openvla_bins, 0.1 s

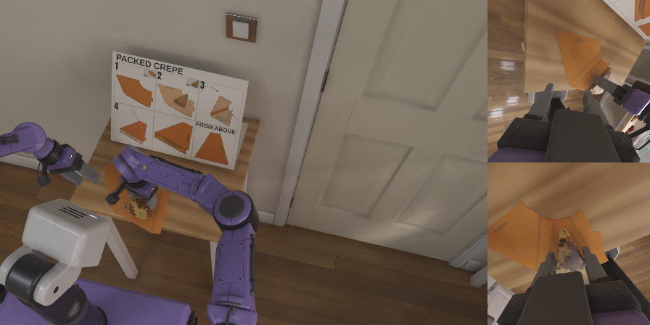R -297 110 1362, -4 53 85, 87 43 -23, 54. L -457 47 1335, 46 53 71, 87 -12 -47, 59. Base. Camera 1272, 3 -52 -85

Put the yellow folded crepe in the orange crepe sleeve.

127 131 132 128 129 129 137 128 128 128 128 128 128 160 128 128 128
